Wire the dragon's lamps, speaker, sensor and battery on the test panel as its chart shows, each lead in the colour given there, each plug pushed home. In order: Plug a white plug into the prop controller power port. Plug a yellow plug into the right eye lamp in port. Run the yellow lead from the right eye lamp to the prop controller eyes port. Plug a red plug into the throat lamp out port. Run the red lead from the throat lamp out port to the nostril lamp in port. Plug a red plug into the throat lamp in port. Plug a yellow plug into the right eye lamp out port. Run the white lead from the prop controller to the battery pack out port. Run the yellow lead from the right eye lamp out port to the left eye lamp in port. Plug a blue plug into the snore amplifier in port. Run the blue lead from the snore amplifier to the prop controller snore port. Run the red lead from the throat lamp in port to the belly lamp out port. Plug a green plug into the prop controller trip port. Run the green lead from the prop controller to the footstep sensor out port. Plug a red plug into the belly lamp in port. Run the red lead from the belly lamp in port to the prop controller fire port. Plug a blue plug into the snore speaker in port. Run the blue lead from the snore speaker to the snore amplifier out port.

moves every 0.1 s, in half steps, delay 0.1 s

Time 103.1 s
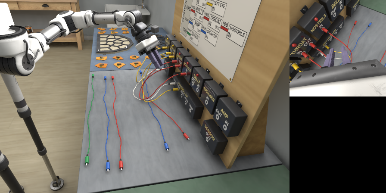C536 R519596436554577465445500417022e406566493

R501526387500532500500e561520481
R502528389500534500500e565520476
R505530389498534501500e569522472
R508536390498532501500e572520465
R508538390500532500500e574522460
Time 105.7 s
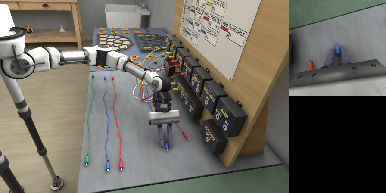C536 R525642366512576437402500481022e450597464

R500500500501500502478
hold
hold
hold
hold
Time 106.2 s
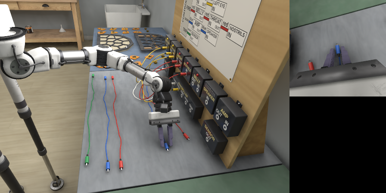C536 R525642366512577437402500481015e451596464

hold
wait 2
R497490499
R492480498
R469470491
R445462482499498498500e484472524
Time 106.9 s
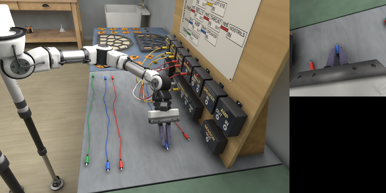C536 R524640365512577437402500481011e451595464

R425456473499496498500e480462529
R414452466500496500500e482456525
R411448458501494502500
R413442454498494501500
R420436453498496501500e499450503
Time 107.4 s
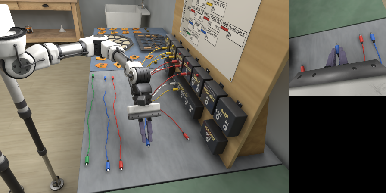C536 R506629359515577438403500477011e446586470

R423432451500496500500
R428426448500496500500
R433426447500494500500e514440480
R438422449498494501500e513434476
R438418449498496501500e514430466
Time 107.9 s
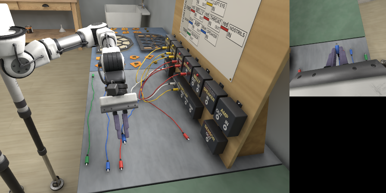C536 R485610345519577439404501472011e448572469

R443414448498496501500
R445414449500496500500
R451410450500494500500
R454408451500494500500
R459404452498494501500e520458448
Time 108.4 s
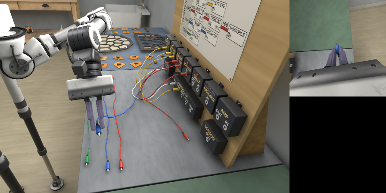C536 R472590334521577439405500468011e451554459

R466402455498496501500e521468447
R474398462500496500500e527482441
R483398468500494500500e530488437
R501402478500490500500e525492445
R523416491500486500500e518492454
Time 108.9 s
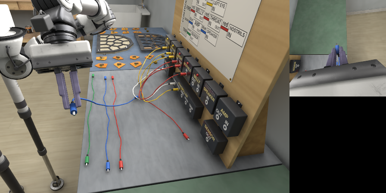C536 R464562323524577441407500462011e457546444

R552452508500478500500e514504473
R577490519500470500500
R592524528500462500500
R593540532499460498500
R590548532499460498500e493502519
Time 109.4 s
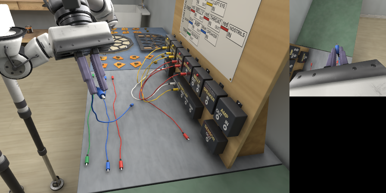C536 R480556326538577448419500441011e460546439

R590552532500460500500e494500513
R587556531500460500500e497500507
R587558531500460500500e502504499
R585560532502460499500e506506494
R585560532502460499500e509508488
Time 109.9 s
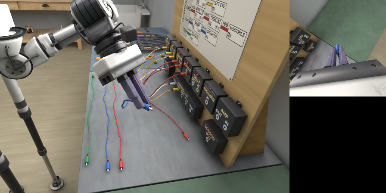C536 R503570334553577464445499417011e459547442

R584560530500460500500e511510484
R584560530499460498500e514512480
R583560529499460498500e517514473
R583560529500460500500e520518467
R585558528500460500500e521522461
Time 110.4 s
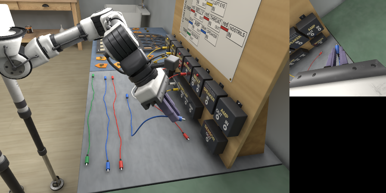C536 R525586341562577485477500403011e462550437

R586556529500460500500e522524459
R583554529500462500500e523526453
R581548525502464499500e520526452
R574538521502470499500e517524455
R562526516500478500500e512518462
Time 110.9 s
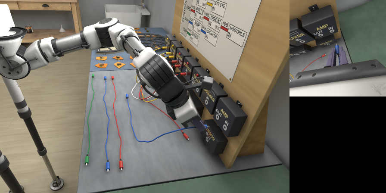C536 R546599348564577507511500401011e468556426

R544512511500488500500
R528504507499494498500
R513502502
hold
hold
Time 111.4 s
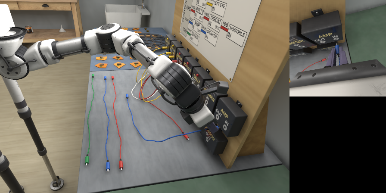C536 R555602350563576512519500402011e470560420

R500498500
hold
hold
R506500501
R513500502
R520502502
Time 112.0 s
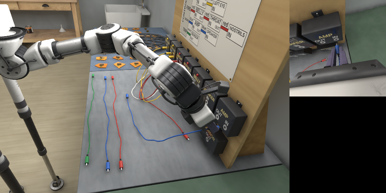C536 R556602351563576512519500402011e470560420

R524500504
R524500504
R524500504
R524500504
R524500504
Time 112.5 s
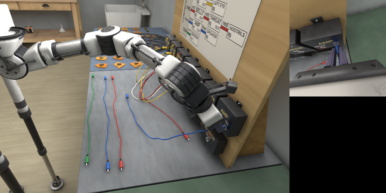C536 R560602351562577512519500402011e470561417

R519500505
hold
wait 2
R508500502
R503500501500500496511
hold
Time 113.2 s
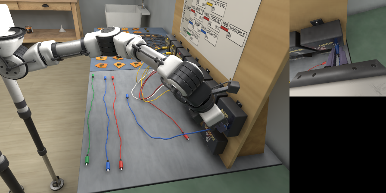C536 R561602351562578512519500402011e471562417

hold
hold
hold
hold
R498498501
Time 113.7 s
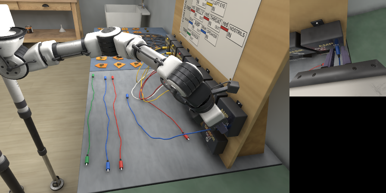C536 R561602351563577512519500402022e471562417

R494492499
R487482498e497482502
R472468503500494500500e493472507
R455460511500488500500e489466516
R438464529500478500500
